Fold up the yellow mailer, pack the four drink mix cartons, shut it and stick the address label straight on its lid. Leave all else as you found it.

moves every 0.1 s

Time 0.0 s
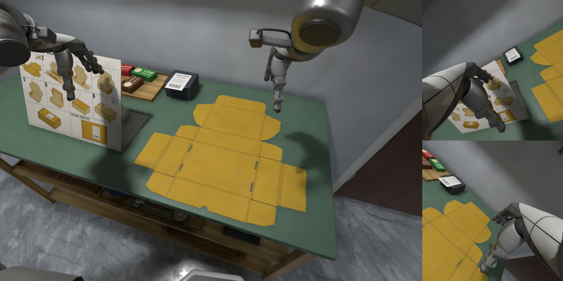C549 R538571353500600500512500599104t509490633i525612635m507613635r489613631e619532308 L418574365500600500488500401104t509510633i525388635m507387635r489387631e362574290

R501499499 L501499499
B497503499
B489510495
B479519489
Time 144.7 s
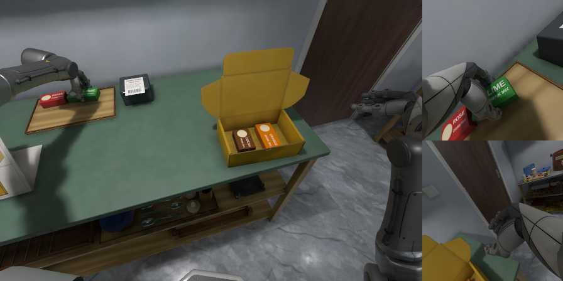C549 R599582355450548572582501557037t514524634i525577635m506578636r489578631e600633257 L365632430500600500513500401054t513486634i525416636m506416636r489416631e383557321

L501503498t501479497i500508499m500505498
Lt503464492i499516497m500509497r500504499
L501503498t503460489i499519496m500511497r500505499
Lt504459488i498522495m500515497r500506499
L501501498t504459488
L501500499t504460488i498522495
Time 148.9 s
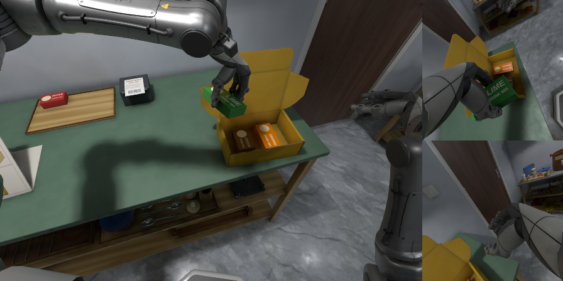C549 R599582355450548572582501557037t514524634i525577635m506578636r489578631e599633257 L511583357479596484421474444051t513484634i525417635m507416636r489416631e416523337

L560524497501512494500t502463490r501505499
L556531503502513492500t502463490e544531513
L551537508503513491500t502463490e535534509
L542544515505513490500t502463490
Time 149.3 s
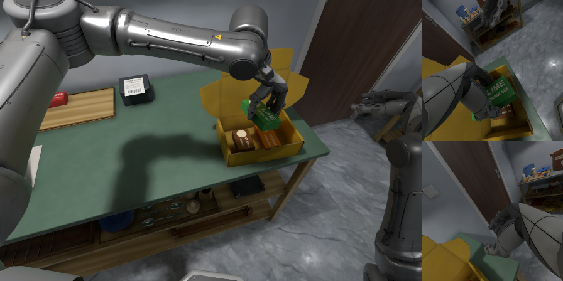C549 R599582355450548572582501557037t514524634i525577635m506578636r489578631e599633257 L539596357485598490409482462051t513484634i525417635m507416636r489416631e435535342

L533548521506513489500t502463490
L522546523506511489500t502463490
L512541522506508490500t502463490
L504534514504504494500t502463490
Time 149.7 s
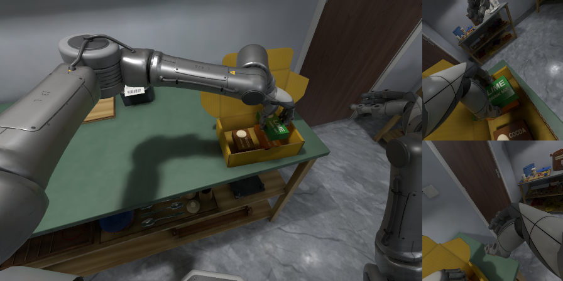C549 R599582355450548572582501557037t514524634i525577635m506578636r489578631e599633256 L551616366497600498403497477051t513484634i525417635m507416636r489416631e442552343

L499527505502501497500t502463490
L498518501t502463490
L498511500t502463490e500506499
L498505500t502463490
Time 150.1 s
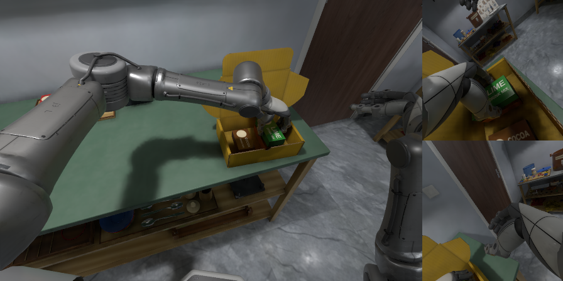C549 R599582354449548572582501557037t514524634i525577635m506578636r489578631e599633257 L552625368500600500402500478051t513484634i525417635m507416636r489416631e442559342

L498502500t502463490
Lt502463490
Lt502463490
Lt502463490
Lt502463490r500505499
Lt502463490
Lt502463490
L498499499t502463490
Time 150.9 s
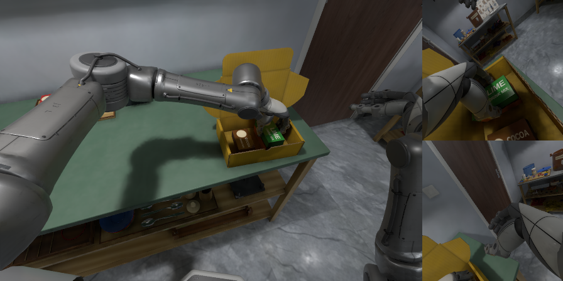C549 R599582355449548572582501557037t514524634i525577635m506578636r489578631e599633257 L551626368500600500402500478051t513484634i525417635m507416636r489416631e442559342

L497499499t502463490
Lt502463490
L498498499t502463490
Lt502463490
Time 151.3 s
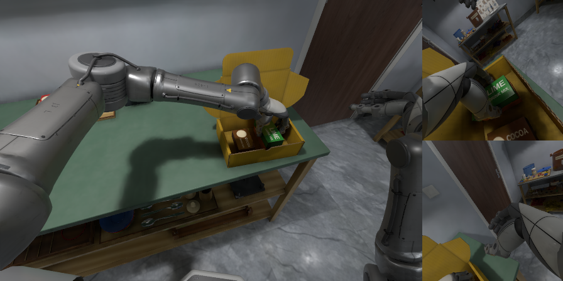C549 R599582355449548572582501557037t514524634i525577635m506578636r489578631e599633257 L551625368500600500402500478051t513484634i525417635m507416636r489416631e442559342

Lt502463490
Lt501474495i499514498m500509498r500503500
Lt500492499i500504499m500503499r500501500
L499498499t500501500i500499500m500499500r500499500
L499497499
L499496499i500499500m500499500r500499500
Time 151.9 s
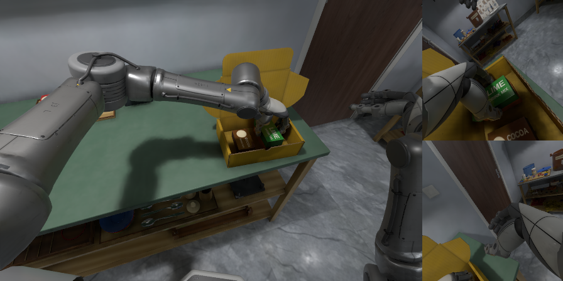C549 R599582355449548572582501557037t514524634i525577635m506578636r489578631e599633257 L551625368500600500402500478055t512487634i525415635m507415636r489415631e442559342

L499494499t500499500i500499500m500499500r500499500
L499490499t500502500i500497500m500497500r500497500
L499483499t499505500i500493500m500493500r500493500
L495477496t499508500i500491500m500491500r500491500
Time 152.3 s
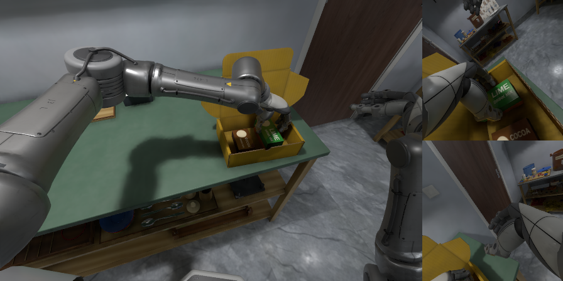C549 R599582355449548572582501557037t514524634i525577635m506578636r489578631e599633256 L551620368500600500402500478064t512490634i525410635m507410636r489410631e441556343

L477471486500497501500t499508500i500490500m500490500r500489500
L458467478499494502500i500493500
L447467476498493503500i500497500
L443469479498493504500r499500500e450474491
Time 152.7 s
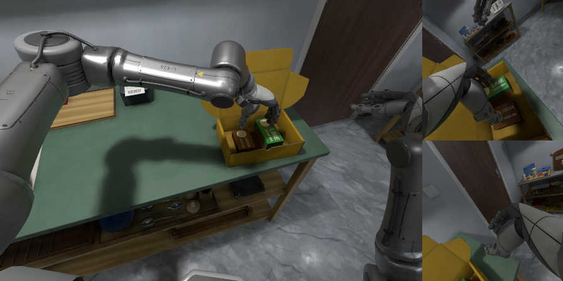C549 R599582355449548572582501557037t514524634i525577635m506578636r489578631e599634257 L533607360497600499405497470079t511496634i525402635m507402636r489401631e425548342

L442472484498492504500e451472487
Re500501502 L440474489498492504500e450472483
L437477493497491505500
L435480496497491506500
